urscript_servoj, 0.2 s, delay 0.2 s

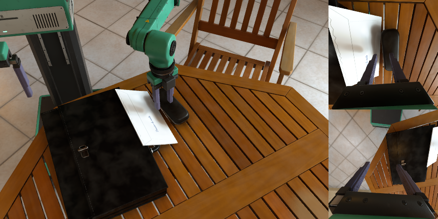R joints 124 14 -98 82 122 -96 68, 464 -1 980, 0 0 -100, 0 100 0, 80. L joints 58 90 -62 122 87 -88 57, 383 381 784, -1 3 -100, -44 90 3, 36. Torso joints 609. Camera 1025 280 1556, -62 10 -78, 16 99 0
servoj([2.1625, 0.2446, -1.7045, 1.4351, 2.1354, -1.6678, 1.1782]) # right
rq_move(0) # right
servoj([1.0181, 1.5780, -1.0852, 2.1221, 1.5193, -1.5361, 0.9984]) # left
rq_move(140) # left
set_torso([0.609])

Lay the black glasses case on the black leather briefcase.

servoj([1.0246, 1.6007, -1.0659, 2.0271, 1.5620, -1.5254, 0.8824]) # left
rq_move(16) # left
